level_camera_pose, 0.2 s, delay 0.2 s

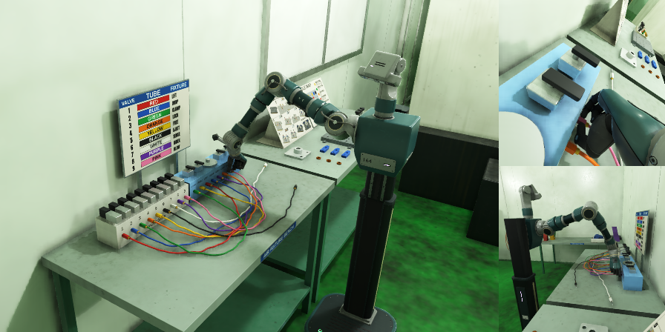R -53 936 1959, -21 98 -5, 47 15 87, 3, tips 16 34 107, 18 57 108, 6 45 63, -10 43 56, -22 42 51. Base. Camera 979, 2 42 91, 100 -4 0
R487734740479598495547515587003t500500500i500500500m500500500r500500500l500500500 B500500500

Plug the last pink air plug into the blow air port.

R489732738479598495548515586006t500497501i500503500l501500500
